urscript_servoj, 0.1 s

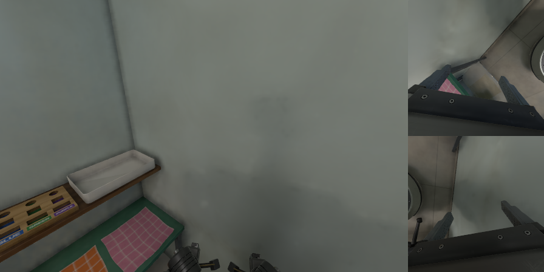R joints 14 12 -39 113 -4 -95 136, 486 -115 842, 47 -1 -88, 88 -2 47, 110. L joints 14 10 -38 112 -5 -94 -46, 490 105 843, 47 -1 -88, -88 1 -47, 110. Torso joints 795. Base. Head 8 22. Camera 136 13 1529, 92 14 -37, 15 -99 0
servoj([0.2409, 0.2095, -0.6840, 1.9677, -0.0694, -1.6501, 2.3666]) # right
rq_move(0) # right
servoj([0.2416, 0.1783, -0.6619, 1.9474, -0.0952, -1.6425, -0.8087]) # left
rq_move(0) # left
set_torso([0.795])
set_base([0.000, 0.000, 0.0000])
set_head([0.1482, 0.3867])

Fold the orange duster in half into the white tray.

servoj([0.2442, 0.2112, -0.6901, 1.9696, -0.0695, -1.6529, 2.3726]) # right
servoj([0.2394, 0.1805, -0.6606, 1.9533, -0.0950, -1.6435, -0.8095]) # left
set_base([0.008, 0.000, 0.0533])
